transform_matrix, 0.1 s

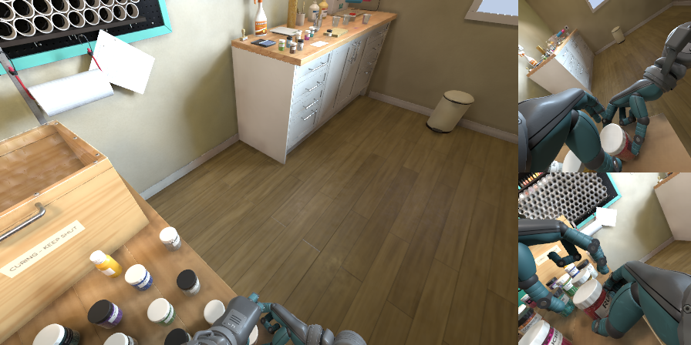R 335 -28 30, -2 93 -37, 100 2 -1, 40, tips 15 18 124, 23 74 125, 7 74 125, -10 43 56. L 336 -22 88, 1 1 -100, -74 67 0, 70, tips 15 -3 124, 24 -87 125, 6 -88 125, -10 -42 61. Base. Camera 238 -22 678, 67 -19 -71, -28 -96 0
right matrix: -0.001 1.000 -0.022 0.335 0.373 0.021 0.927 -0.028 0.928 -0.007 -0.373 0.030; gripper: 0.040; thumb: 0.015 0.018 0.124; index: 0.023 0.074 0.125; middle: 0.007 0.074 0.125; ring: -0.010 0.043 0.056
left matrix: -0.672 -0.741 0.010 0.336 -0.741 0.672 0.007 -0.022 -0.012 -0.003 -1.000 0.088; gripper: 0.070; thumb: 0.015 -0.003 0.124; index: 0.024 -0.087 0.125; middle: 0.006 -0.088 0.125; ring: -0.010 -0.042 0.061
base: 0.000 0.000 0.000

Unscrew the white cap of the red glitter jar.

right matrix: -0.011 0.999 -0.046 0.336 0.373 0.047 0.927 -0.027 0.928 -0.007 -0.373 0.029; gripper: 0.026; thumb: 0.018 0.057 0.111; index: 0.021 0.052 0.119; middle: 0.005 0.053 0.117
left matrix: -0.911 -0.412 0.012 0.336 -0.412 0.911 0.009 -0.022 -0.015 0.003 -1.000 0.088; gripper: 0.068; thumb: 0.015 -0.005 0.124; index: 0.024 -0.088 0.125; ring: -0.010 -0.041 0.065
